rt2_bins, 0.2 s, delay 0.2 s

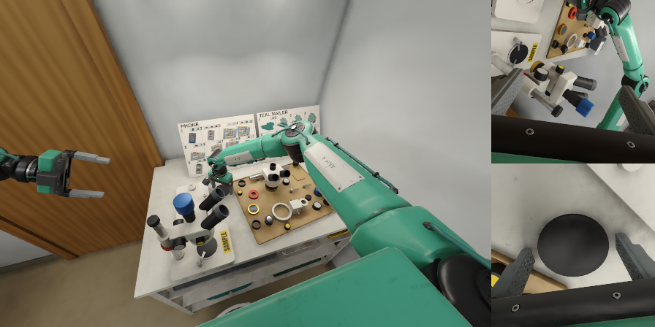R 688 -72 14, 1 0 -100, 66 76 0, 94. L 585 291 327, -3 -87 -50, 25 -49 83, 110. Base. Camera 136 -23 696, 70 -22 -68, -30 -95 0

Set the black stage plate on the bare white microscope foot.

0 128 127 128 128 128 128 102 128 128 128 128 128 128 0 128 128 128
